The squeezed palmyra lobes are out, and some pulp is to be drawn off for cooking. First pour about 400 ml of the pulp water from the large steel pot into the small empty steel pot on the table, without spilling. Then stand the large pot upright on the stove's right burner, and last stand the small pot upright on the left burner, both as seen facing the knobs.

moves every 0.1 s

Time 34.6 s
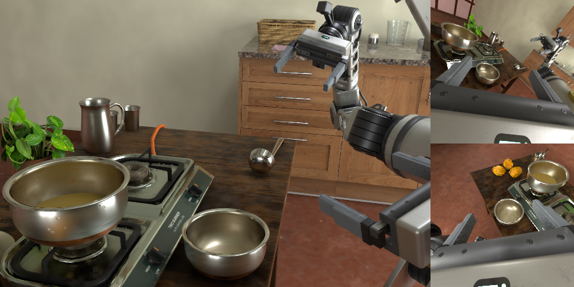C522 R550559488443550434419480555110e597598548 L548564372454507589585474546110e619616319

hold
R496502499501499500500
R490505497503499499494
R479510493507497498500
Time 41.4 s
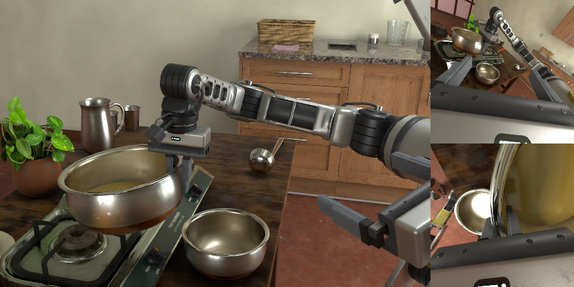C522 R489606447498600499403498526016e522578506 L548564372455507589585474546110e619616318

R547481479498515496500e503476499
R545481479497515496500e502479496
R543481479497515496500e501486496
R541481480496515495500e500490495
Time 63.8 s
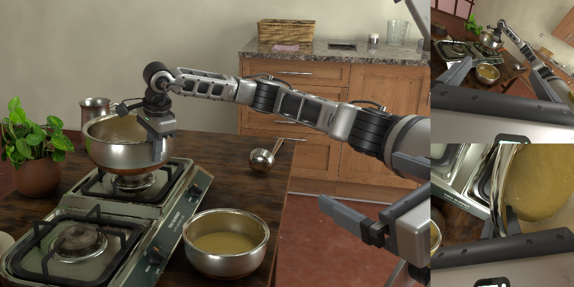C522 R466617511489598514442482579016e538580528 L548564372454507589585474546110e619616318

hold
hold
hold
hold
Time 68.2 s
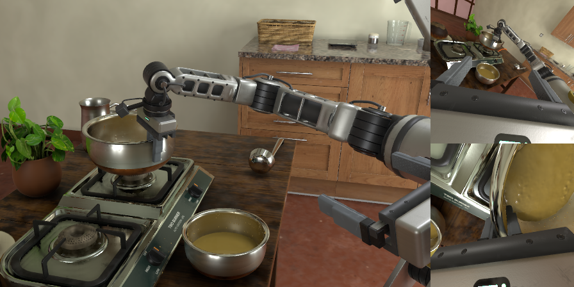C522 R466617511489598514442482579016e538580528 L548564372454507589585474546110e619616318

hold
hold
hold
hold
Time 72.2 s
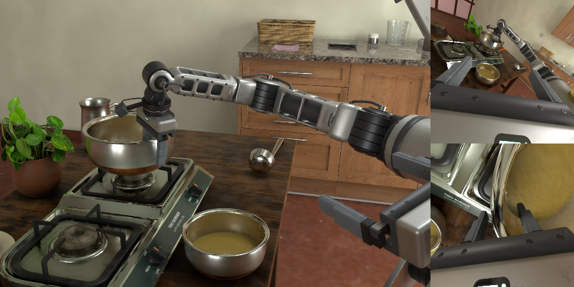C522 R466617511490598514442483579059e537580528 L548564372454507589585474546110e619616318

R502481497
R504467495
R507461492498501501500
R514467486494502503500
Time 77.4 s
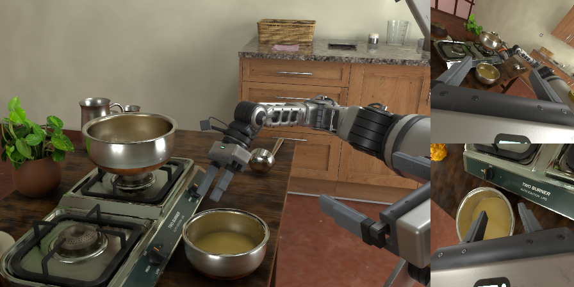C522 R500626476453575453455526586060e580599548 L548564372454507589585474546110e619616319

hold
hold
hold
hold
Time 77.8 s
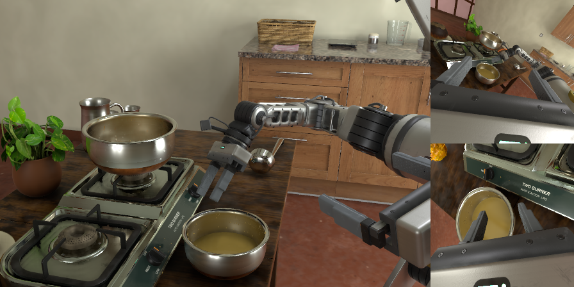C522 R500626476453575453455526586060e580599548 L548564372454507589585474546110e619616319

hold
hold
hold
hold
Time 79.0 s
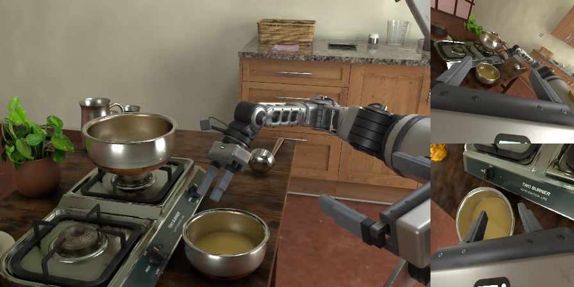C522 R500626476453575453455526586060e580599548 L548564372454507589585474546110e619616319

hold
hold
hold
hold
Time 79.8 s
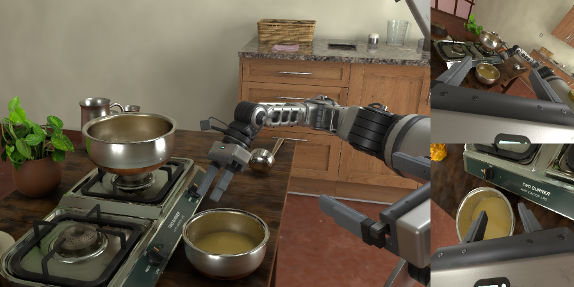C522 R500626476453575453455526586060e580599548 L548564372454507589585474546110e619616319

hold
hold
hold
hold
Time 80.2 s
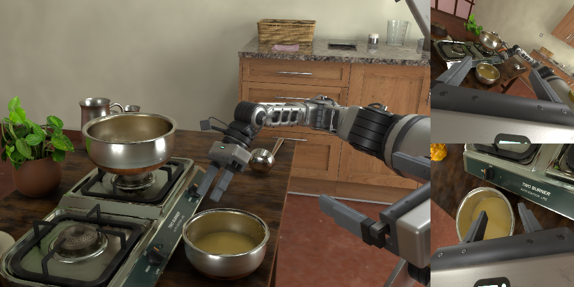C522 R500626476453575453455526586060e580599548 L548564372454507589585474546110e619616319

hold
hold
hold
hold
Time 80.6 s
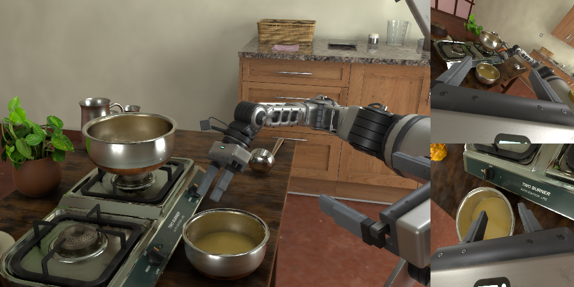C522 R500626476453575453455526586060e580599548 L548564372454507589585474546110e619616319

hold
hold
hold
hold
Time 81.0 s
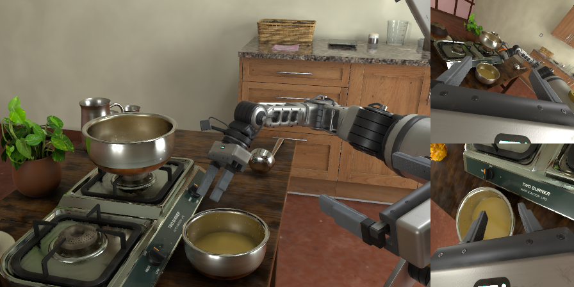C522 R500626476453575453455526586060e580599548 L548564372454507589585474546110e619616319

hold
hold
hold
R499505499500500500497
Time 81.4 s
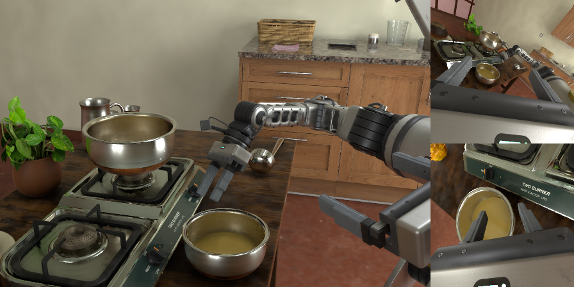C522 R500626476453575453455526586060e580599548 L548564372454507589585474546110e619616319

R498512498
R496521497e499503500
R495528496500500500488
R494531495
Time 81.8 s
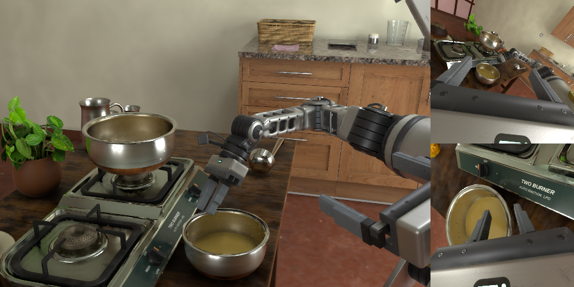C522 R498636475453575453455526586045e579599548 L548564372454507589585474546110e619616319

R495531495500500500497
R496523497
R497515498
R499507499
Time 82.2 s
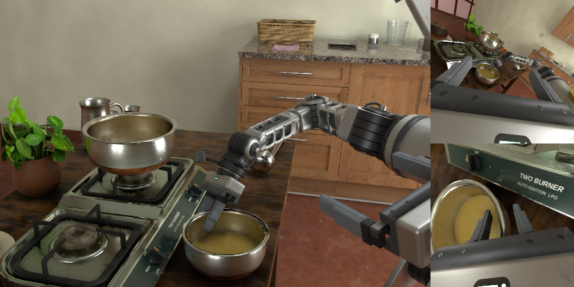C522 R496645474453575453455526586042e576598548 L548564372454507589585474546110e619616318

hold
hold
R500500500500500500460
R500500500500500500460
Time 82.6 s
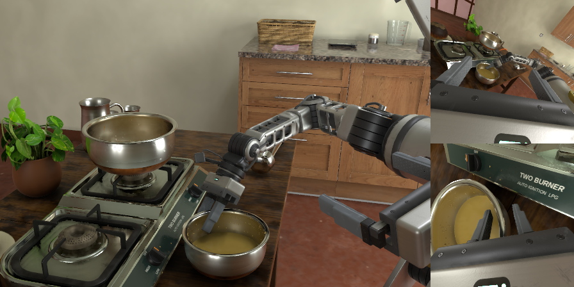C522 R497645474453575453455526586024e576597548 L548564372454507589585474546110e619616319

R500500500500500500460
hold
R500497500
R500494499
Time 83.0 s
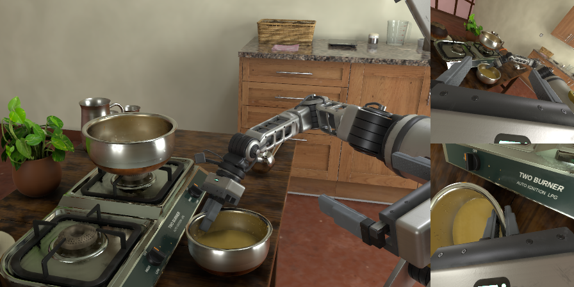C522 R497646474453575454455524586012e576597548 L548564372454507589585474546110e619616319

R500489499
R500484499e501504499
R501481499498500499500
R501481500
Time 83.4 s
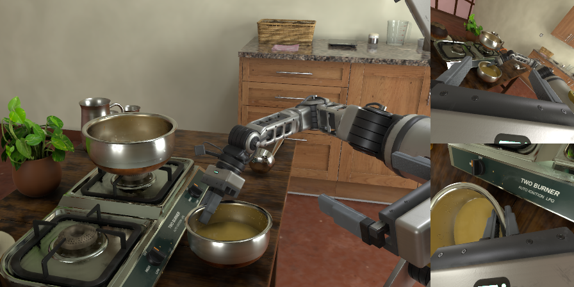C522 R496640474453575454455524586012e576598547 L548564372454507589585474546110e619616319

R501485500
R501492500
hold
hold
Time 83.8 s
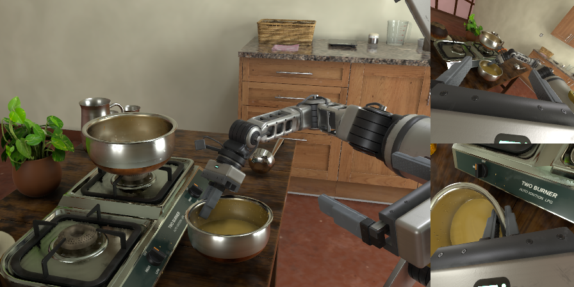C522 R496637474453575454455524586012e576598548 L548564372454507589585474546110e619616319

R501498499
R501498499497500498500
hold
hold
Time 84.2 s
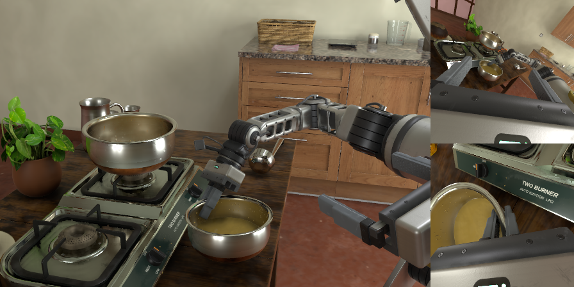C522 R496637474453575454455525586012e576598548 L548564372454507589585474546110e619616319

hold
hold
R501498500498500498500
hold
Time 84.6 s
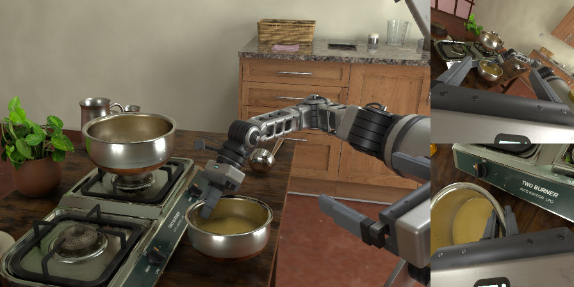C522 R496637474454575453455525586012e576598548 L548564372454507589585474546110e619616319

hold
hold
hold
hold
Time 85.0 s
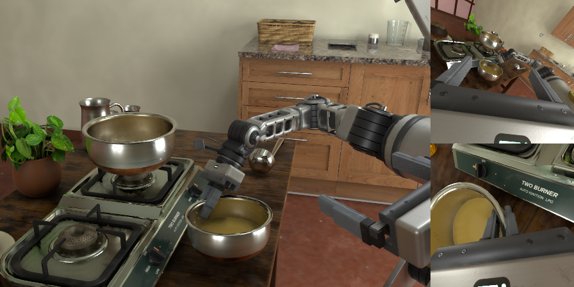C522 R496637474454575454455525586012e576598547 L548564372454507589585474546110e619616319

hold
hold
hold
hold
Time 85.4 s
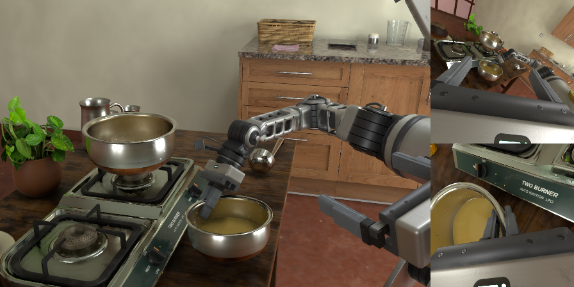C522 R496637474454575454455525586012e576598548 L548564372454507589585474546110e619616319

hold
hold
hold
hold
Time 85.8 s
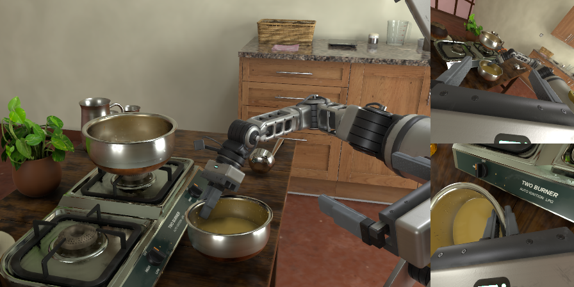C522 R496637474454575454455525586012e576598548 L548564372454507589585474546110e619616319

hold
hold
hold
hold
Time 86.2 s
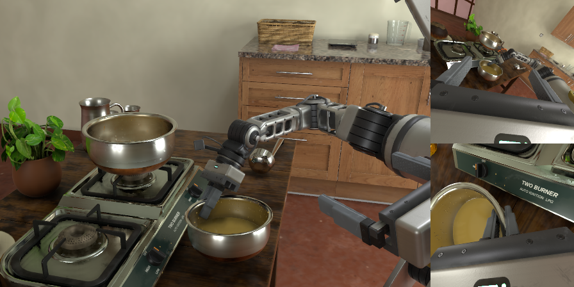C522 R496637474454575454455525586012e576598548 L548564372454507589585474546110e619616319

hold
hold
hold
hold
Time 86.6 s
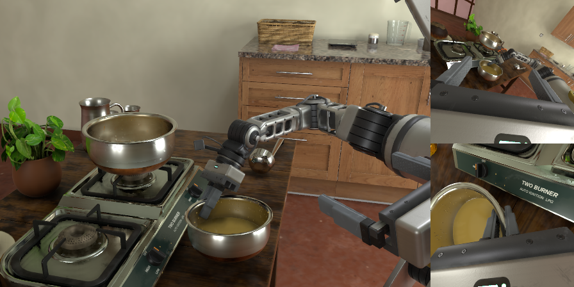C522 R496637474454575454455525586012e576598548 L548564372454507589585474546110e619616319

hold
R501493499
R501488499
R501482499
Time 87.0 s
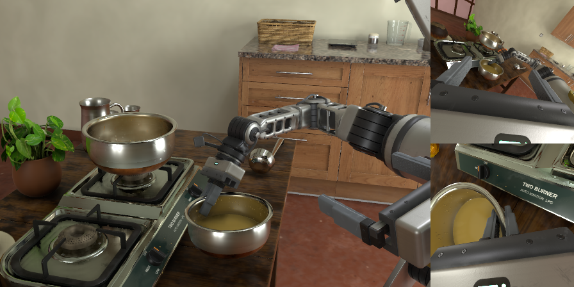C522 R497635474454576453455525586012e576598547 L548564372454507589585474546110e619616319

R500477500
R498472500498501499500e494502498
R495470501498502499500e492501498
R489471502498504499500e487497497
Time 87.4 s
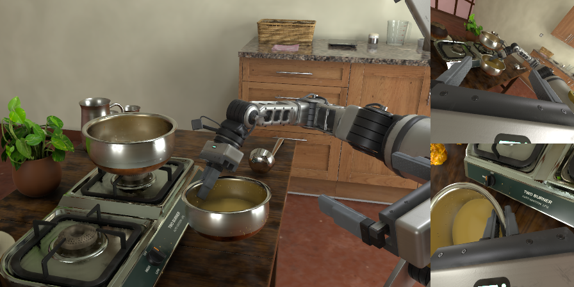C522 R495623474453576454456526586012e573598547 L548564372454507589585474546110e619616319

R482472502498507499500e483493497
R474477503498509500500e478491494
R467481504498511500500e474488492
R461489506499514499500e471486490
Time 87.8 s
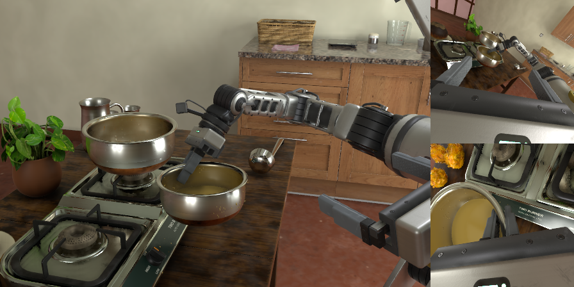C522 R482615476447575462470525592012e564594545 L548564372454507589585474546110e619616319

R456494506499515499500
R451497505498516499500
R449498505498517499500
R449498504498518499500
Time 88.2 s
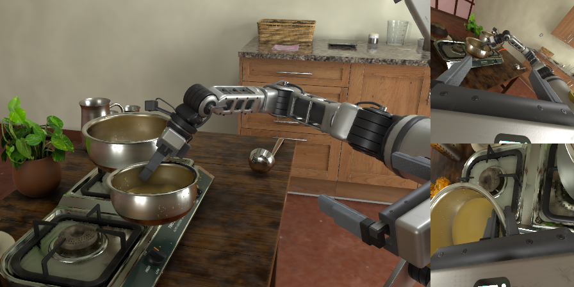C522 R461615478439576477494524597012e550586538 L548564372454507589585474546110e619616318

R450497503498517500500
R453497502498516500500
R457497501498515500500
R463497500498513501500e478487475
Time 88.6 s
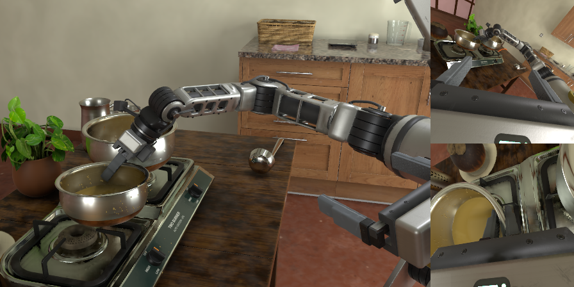C522 R441615479436576493518524595012e536580527 L548564372454507589585474546110e619616318

R469499500497511501500
R476501500497508501500
R484505500498505500500
R491507500498503500500
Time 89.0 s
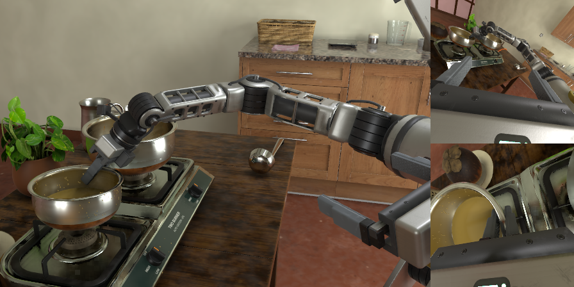C522 R431618479436576500529524593012e529577517 L548564372454507589585474546110e619616318

R496507500
R499507500
R500505500498500501500
R501503500
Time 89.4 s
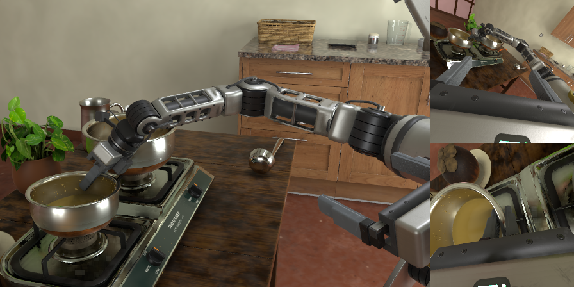C522 R430622479435576501529524593012e528578516 L548564372454507589585474546110e619616318

R502501499
R501498499497500502500
R501497499
hold
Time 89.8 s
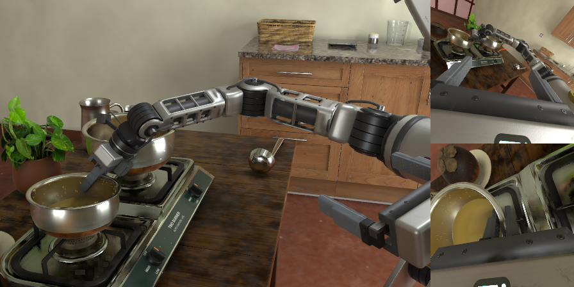C522 R430622479434575500529525592012e528578517 L548564372454507589585474546110e619616319

hold
hold
hold
R501496499
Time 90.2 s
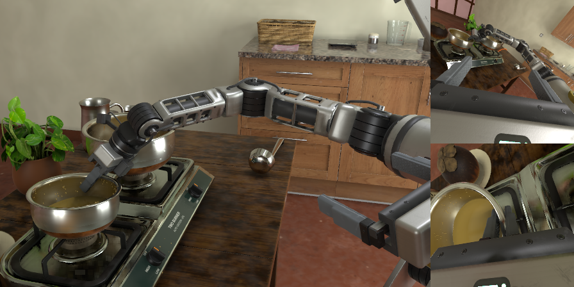C522 R431622479434575500529525592012e528578517 L548564372454507589585474546110e619616319

hold
R501496498
R501496499
hold
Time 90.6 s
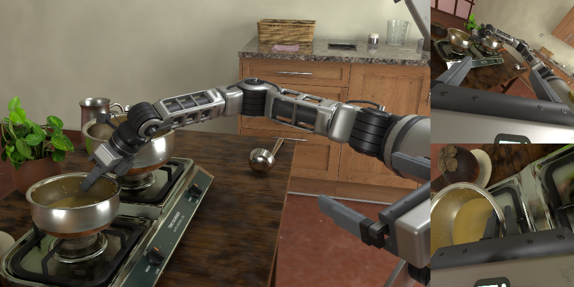C522 R431622479434575500529525592012e528578517 L548564372454507589585474546110e619616319

hold
hold
hold
hold
